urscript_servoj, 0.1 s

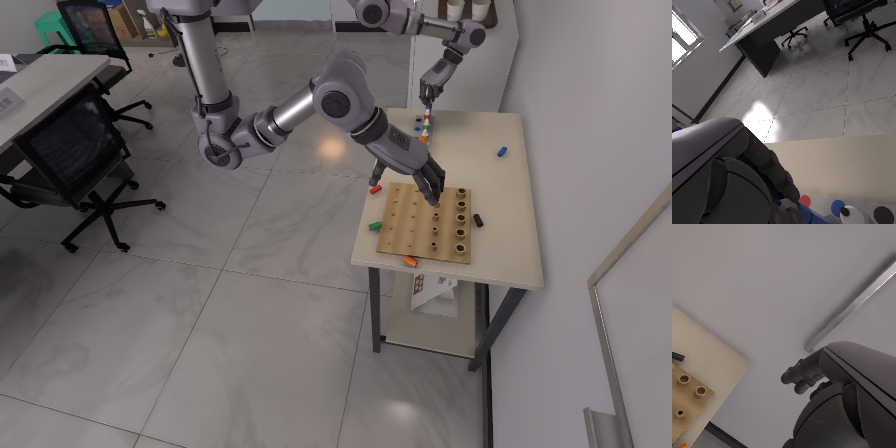R joints -11 4 136 2 -88 3, 380 -280 357, 0 0 -100, 100 0 0, 96, tips 15 -12 123, 26 105 124, 5 106 125, -16 106 122, -40 102 103. L joints 28 14 45 31 -107 -150, 403 364 136, 0 0 -100, 77 64 0, 6, tips 15 -35 124, 21 -55 125, 5 -58 126, -12 -42 56, -28 -39 51. Torso joints 668. Base. Camera 414 -779 849, -22 60 -77, 97 23 -10
servoj([-0.1937, 0.0636, 2.3792, 0.0391, -1.5397, 0.0450]) # right
rq_move(0) # right
set_thumb([0.015, -0.012, 0.123]) # right
set_index([0.026, 0.105, 0.124]) # right
set_middle([0.005, 0.106, 0.125]) # right
set_ring([-0.016, 0.106, 0.122]) # right
set_little([-0.040, 0.102, 0.103]) # right
servoj([0.4907, 0.2401, 0.7938, 0.5358, -1.8720, -2.6216]) # left
rq_move(239) # left
set_thumb([0.015, -0.035, 0.124]) # left
set_index([0.021, -0.055, 0.125]) # left
set_middle([0.005, -0.058, 0.126]) # left
set_ring([-0.012, -0.042, 0.056]) # left
set_little([-0.028, -0.039, 0.051]) # left
set_torso([0.668])
set_base([0.000, 0.000, 0.0000])

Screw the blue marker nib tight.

servoj([0.4863, 0.2484, 0.8007, 0.5607, -1.8662, -2.5913]) # left
set_thumb([0.015, -0.034, 0.124]) # left
set_index([0.021, -0.056, 0.125]) # left
set_middle([0.005, -0.059, 0.126]) # left
set_little([-0.027, -0.039, 0.051]) # left
set_base([0.000, 0.000, 0.0002])
